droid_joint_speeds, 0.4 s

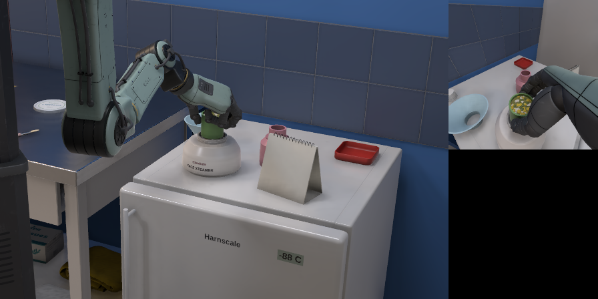R joints -48 -3 106 -33 -67 92, 494 327 129, 27 47 -84, 87 -50 0, 49, tips 20 22 149, 30 90 150, 8 90 150, -13 48 74. Torso joints 816. Base. Camera -297 -1174 731, 45 81 -37, 88 -47 3

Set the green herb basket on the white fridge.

[0.01, 0.03, 0.22, 0.07, -0.20, -0.17, 0.70, 0.000, 0.000, 0.000, 0.000, 0.000, 0.000, 0.000, 0.000, 0.000, 0.000, 0.003, -0.012, 0.000, 0.000, 0.000, 0.000]
